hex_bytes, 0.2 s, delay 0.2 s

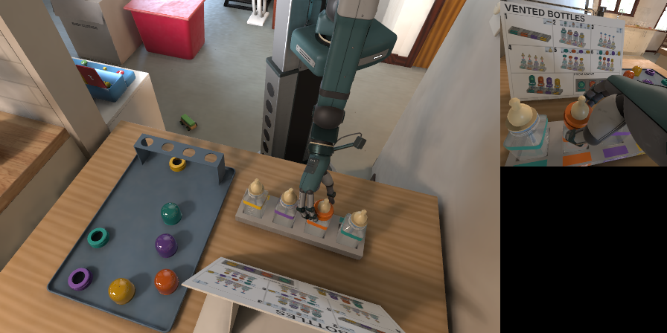R 196 684 382, 36 84 -40, -75 0 -66, 57, tips 14 12 124, 22 84 126, 4 84 126. Base. Camera 812, 1 80 60, 100 -2 0

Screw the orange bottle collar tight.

8088028088AB66369564980C8008007F37FB800800800800800800800
